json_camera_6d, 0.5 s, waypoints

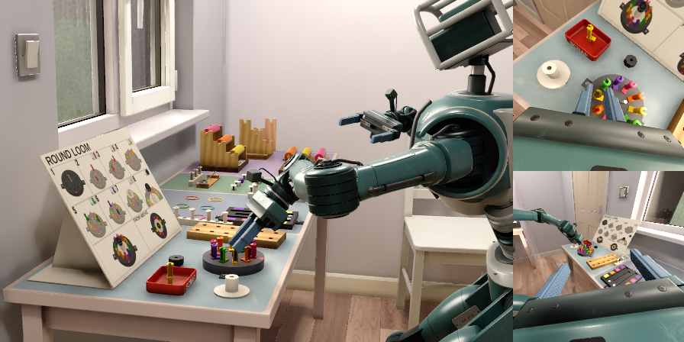R 280 -112 1850, -76 19 -63, -64 -43 64, 110. L -42 156 1447, -66 75 -3, -29 -21 93, 23. Base. Camera 1259, 2 -98 -21
{"right": {"position": [0.280, -0.112, 1.850], "rotation": [0.152, -0.880, -0.449, -0.637, -0.435, 0.637], "gripper": 0.110}, "left": {"position": [-0.042, 0.156, 1.447], "rotation": [-0.695, -0.624, -0.356, -0.289, -0.210, 0.934], "gripper": 0.023}, "base": [0.000, 0.000, 0.000]}

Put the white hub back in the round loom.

{"right": {"position": [0.280, -0.112, 1.850], "rotation": [0.152, -0.880, -0.449, -0.637, -0.435, 0.637], "gripper": 0.110}, "left": {"position": [-0.044, 0.152, 1.376], "rotation": [-0.735, -0.634, -0.243, -0.134, -0.216, 0.967], "gripper": 0.042}, "base": [0.000, 0.000, 0.000]}
